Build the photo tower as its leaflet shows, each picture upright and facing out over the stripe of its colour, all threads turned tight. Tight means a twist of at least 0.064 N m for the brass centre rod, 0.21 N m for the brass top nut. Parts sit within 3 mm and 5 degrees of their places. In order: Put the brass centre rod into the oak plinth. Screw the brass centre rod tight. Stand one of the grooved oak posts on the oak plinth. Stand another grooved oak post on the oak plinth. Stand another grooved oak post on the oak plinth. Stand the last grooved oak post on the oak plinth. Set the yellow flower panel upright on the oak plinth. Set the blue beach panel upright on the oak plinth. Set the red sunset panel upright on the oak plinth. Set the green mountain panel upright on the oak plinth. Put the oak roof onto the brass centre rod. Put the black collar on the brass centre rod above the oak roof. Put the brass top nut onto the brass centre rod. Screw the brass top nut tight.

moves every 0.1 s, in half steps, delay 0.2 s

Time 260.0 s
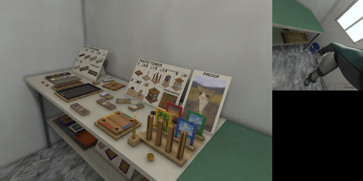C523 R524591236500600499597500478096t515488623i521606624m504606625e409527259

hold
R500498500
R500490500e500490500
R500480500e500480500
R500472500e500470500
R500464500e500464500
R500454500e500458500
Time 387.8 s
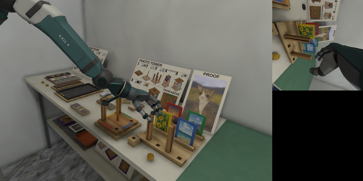C523 R521584388560564451566496575039t515520624i521574625m504574625e409487386

hold
hold
hold
hold
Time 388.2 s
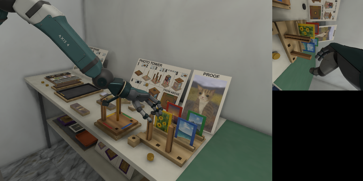C523 R521584388560564451566496575039t515520624i521574625m504574625e409487385

R513504502
R528508504
R546512506
R557514509
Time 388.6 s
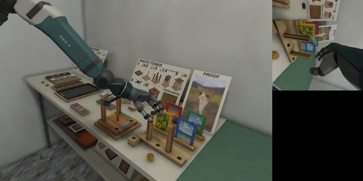C523 R525585388560564451566496575039t515520624i521574625m504574625e411489386

R560516510
R556514510
R543510509
R528506508
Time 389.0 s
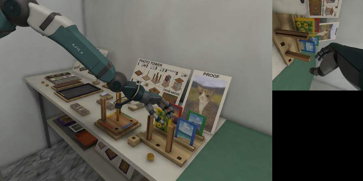C523 R536588390560564452566496575039t515520624i521574625m504574625e417499386

R514502504
R505500503
hold
R499500503500500500500
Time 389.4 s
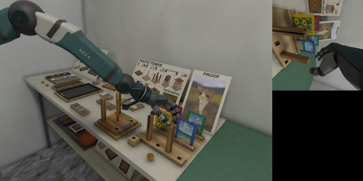C523 R540589391560564452565496576039t515520624i521574625m504574625e419503387

R498502501
R500514500
R500528500
R500538500
R500540500
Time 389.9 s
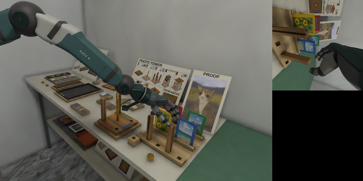C523 R540593391560564452565496576039t515520624i521574625m504574625e420505387

R500536500
R500528500
R498518501
hold
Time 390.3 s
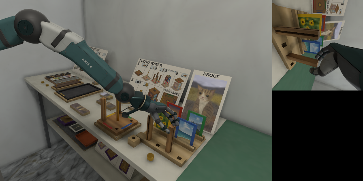C523 R540600391560564452565496576039t515520624i521574625m504574625e422510387

hold
Rt500505500i500495500m500495500
hold
Rt500505500i500495500
Rt500504500i500494500m500495500
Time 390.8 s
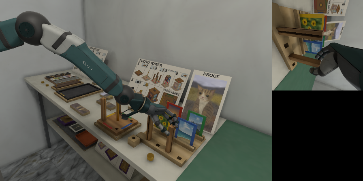C523 R540600391560564452565496576035t515522624i521572626m504572625e422510387

Rt500504500i500495500
Rt500504500i500494500m500495500
Rt500504500i500494500m500495500
Rt500504500i500494500m500495500
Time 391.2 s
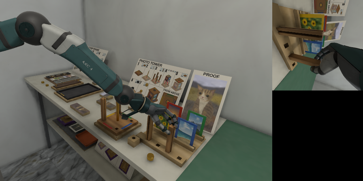C523 R540600391560564452565496576023t516528624i521564626m504565625e422510387

Rt499504500i500494500m500495500
Rt500499500i500499499m500495500
Rt500505499i500496499m501499500
Rt501513496i500492497m501498498
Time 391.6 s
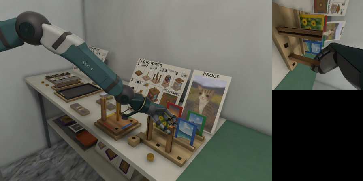C523 R540600391560564452565496576017t515528625i521560626m504561626e422510387

Rt502521494i500488496m501497498
Rt502522493i499486495m500495497
Rm500494498
hold
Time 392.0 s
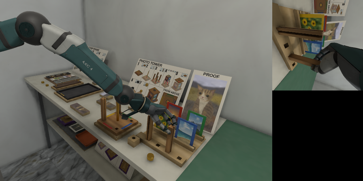C523 R540600391560564452565496576015t515530624i521560626m504561625e422510387

hold
R500480500
R499462503
R493448517501498496500
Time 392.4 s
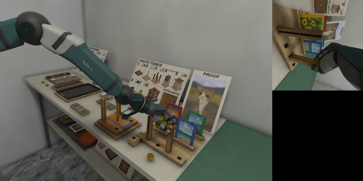C523 R540600391560564452565496576015t515530624i521560626m504560625e422509387

R486444534499494492500
R477438553500492487500
R473436565501490485500
R468434571501488485500
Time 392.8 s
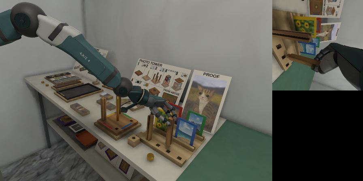C523 R537587398565561454562492578015t515530624i521560626m504560625e417500389

R468434571501488485500
R469434573503488484500
R471436572503488484500
R473442565504490486500
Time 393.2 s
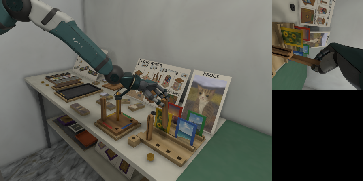C523 R531573413575553461554484583015t515530624i521560626m504560625e410490394

R476450558502490487500
R482462543501492491500
R488474529502496493500
R494486514
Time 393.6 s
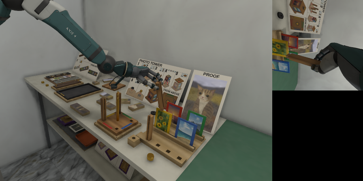C523 R526563424582547467547478586015t515530624i521560626m504560625e405484398

hold
R499500503500500500500
hold
hold
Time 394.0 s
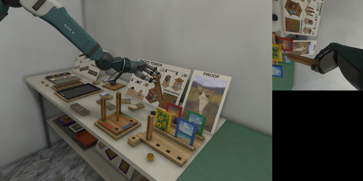C523 R525560427583546469545476586015t515530624i521560626m504560625e404484398

hold
B499500501
B495500503
B489500507
B484500512
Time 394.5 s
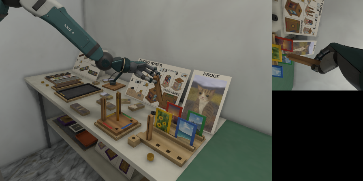C523 R525560427583546469545476586015t515530624i521560626m504560625e404484398

B478500516
R500500500t503520493m500494497 B473499520
R500500500 B468499524
B463499527
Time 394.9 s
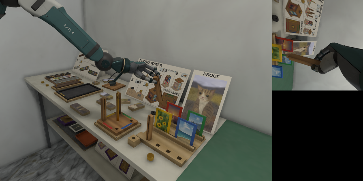C523 R525560426584546472542476588015t515530624i521560626m504560625e405484392

B457499529
R500500500 B453499533
B449498537
B444498541
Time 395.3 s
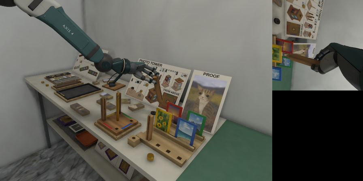C523 R524560425587546479534476591015t516531624i521560626m504560625e408484380

B440498542
R501500497500500500500 B437497544
B435497548
R499500503 B432497549
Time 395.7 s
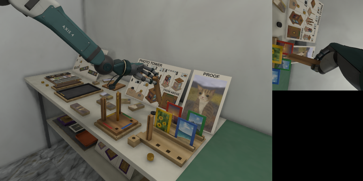C523 R524560423588546490523476594015t516531624i521560626m504560625e414484365

B429497550
B427496552
B425496553
B424496553
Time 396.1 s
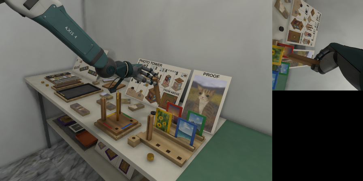C523 R523560422589545503509476597015t516531624i521560626m504560625e424484347

B424496554
B424496555
B424496554
B423496554
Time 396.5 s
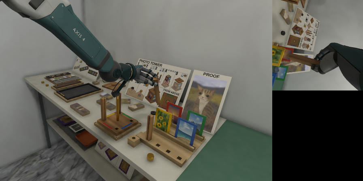C523 R523560419587546517493476597015t516531624i521560626m504560625e437484330

B424496553
B426496552
B429496551
B430496549
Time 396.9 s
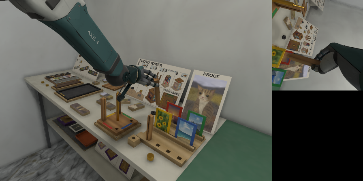C523 R524560417583546531478476595015t516531624i521560626m504560625e453484315

B432497547
B436497544
B439497544
B443497541
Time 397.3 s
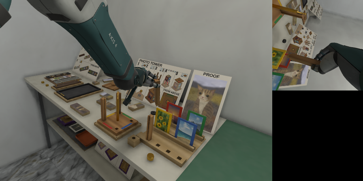C523 R525560415577546544463476590015t516531624i521560626m504560625e469484304

B446497537
B451498534
R500500500 B455498530
B460498527
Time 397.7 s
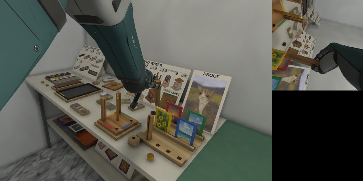C523 R525560414572546552453476585015t516531624i521560626m504560625e483484296

B465499523
B470499518
R500500500 B475499515
B481499512
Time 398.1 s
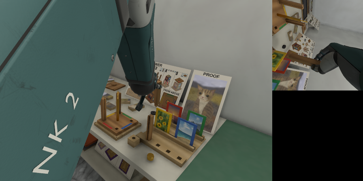C523 R526560412567546558446476581015t516531624i521560626m504560625e493484293

B487499507
B492499504
hold
hold
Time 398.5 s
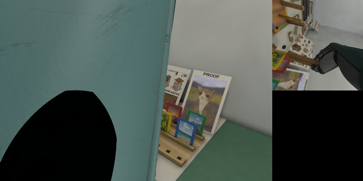C523 R527560412566546560444476579015t516531624i521560626m504560625e498484291

hold
hold
hold
Rt501519494
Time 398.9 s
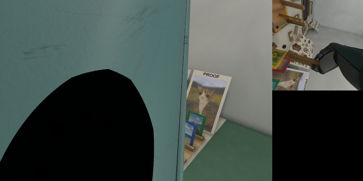C523 R528560412566546560444476579015t516531624i521560626m504560625e498484291

hold
hold
hold
R485510500500498500500 B500500500
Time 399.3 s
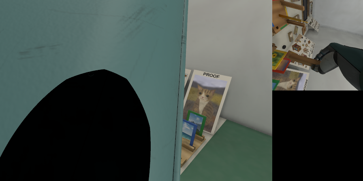C523 R527560412566546560444476579015t516530624i521560626m504560625e498484291

R468520500500496500500
R448534502500492500500
R434542502500490500500
R421552502500488500500
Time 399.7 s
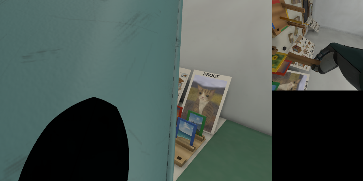C523 R523563412564546562442476578015t515530624i521560626m504560625e496485293

R417554503500486500500
R413554504502486499500
R413556503500486500500
R413558503500486500500
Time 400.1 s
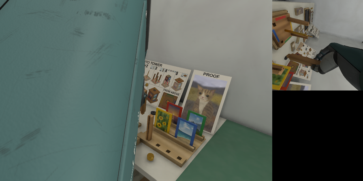C523 R504575413558545568434476572015t515530624i521560626m504560625e490490298

R417554503500486500500
R425546503500488500500
R439540500501490502500
R460534500
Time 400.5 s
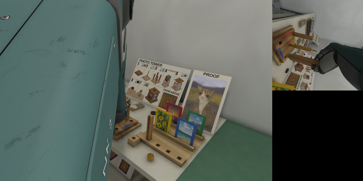C523 R489586413552545572429477566015t516530624i521560626m504560625e484497302

R479528500500496500500
R490516501
hold
hold
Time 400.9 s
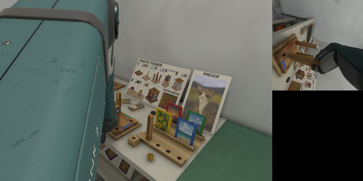C523 R482592414549545574426476563015t516530624i521560626m504560625e481501304

hold
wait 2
R503504501498500501500
R503508503496500501500
R503508503496500501500
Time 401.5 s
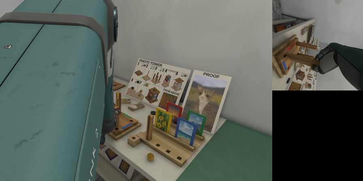C523 R482593414549546574426477564015t515530624i521560626m504560625e481502305

R503506501
R501504497
R499502498500500500500
R499500498
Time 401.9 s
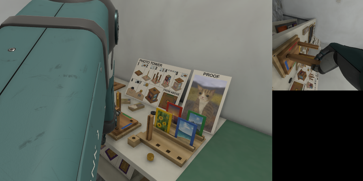C523 R482595414549547573427477564015t515530624i521560626m504560625e482502305

R501500496
hold
R499498498498500501500
R499498504494500500500
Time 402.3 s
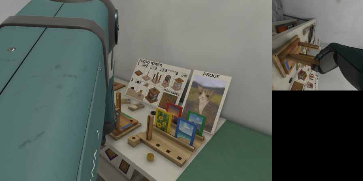C523 R482595413549547573427477564015t516530624i521560626m504560625e482502305

R499498509489500499500
R499498511487500500500
R500498513487500500500
R500498513489500499500
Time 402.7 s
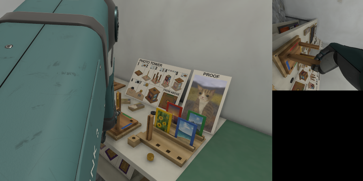C523 R482595415549552570427482565015t516530624i521560626m504560625e482501304

R500498513489500499500
R500498513487500500500
R500498513487500500500
R500500513489500499500
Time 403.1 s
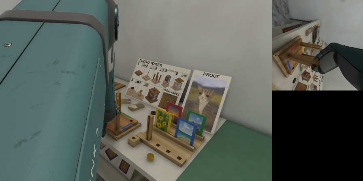C523 R482594418550558565427488567015t516530624i520560626m504560625e482501304

R497502511489500499500
R497502511489500499500
R499500511490500501500
R499502511492500501500
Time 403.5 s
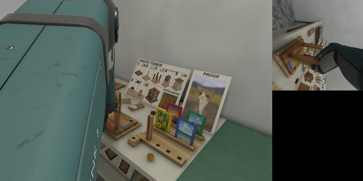C523 R482595420550562561426493567015t516530624i520560626m504560625e482502305

R499502511492500501500
R499504511491500499500
R501508508
R499510504
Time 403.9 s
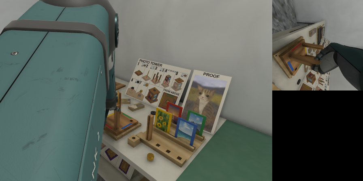C523 R481596422550566557427498568015t516530624i520560626m504560625e482504306

R499508503
R499506503
R501506502
R500506500
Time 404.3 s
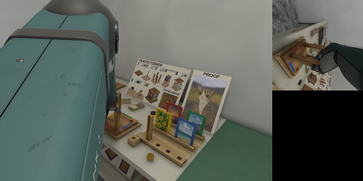C523 R481598423550566556426498568015t516530624i520560626m504560625e481506307

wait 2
Rt501510497i500492497m500497499
Rt501500500i500499500m500499500
Rt500498500i500502500m500502500
Rt500496500i500504500m500504500
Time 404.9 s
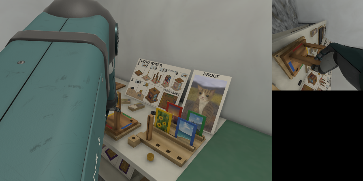C523 R481598423550566556426498568016t515529624i521560626m504560625e481506307

Rt500492500i500512500m500510500
Ri500511499
Rt500497500i500507500
Ri500501500
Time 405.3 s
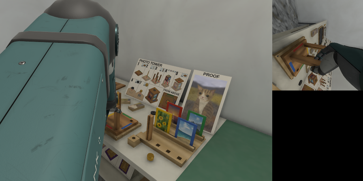C523 R481598423550566556426498568032t515522625i521570626m504569625e481506307

hold
hold
R500488500
R500470500
R500454500499502504500t500497500i501503500m500503500
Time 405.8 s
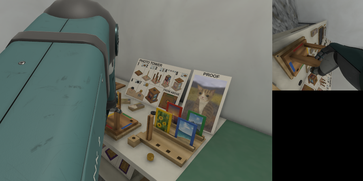C523 R481597423550566556426498568034t515522624i521571626m504571625e481506307

R500446500499506509500
R503454501499510517500
R503472501500516525500
R503486501501520529500
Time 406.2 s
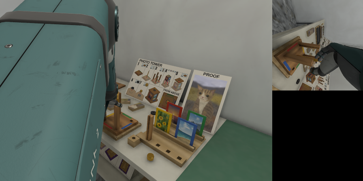C523 R481588423548569554430494571039t515520624i521574626m504573625e482500304

R503492501500520532500
R503494501500520532500
R503494501500520532500
R503496501500520532500
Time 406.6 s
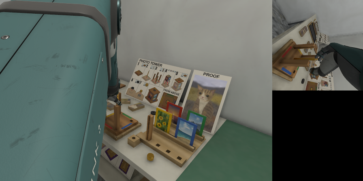C523 R481586423539579547444480580040t515520624i522574626m504574625e483499303

R503496501501520531500
R503496501501520531500
R503496501500520532500
R504498501500520532500
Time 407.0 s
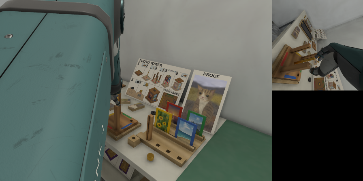C523 R482585423526587542462469587040t515520624i522574626m504574625e484499303

R504498501501520531500
R504498499501520531500
R504498499501520531500
R504498499500520532500
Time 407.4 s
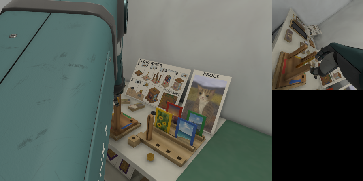C523 R482585423509592539486462592040t515520624i522574626m504574625e485499303

R504498501500520532500
R504498501501520531500
R504498499501520531500
R502498499501520531500
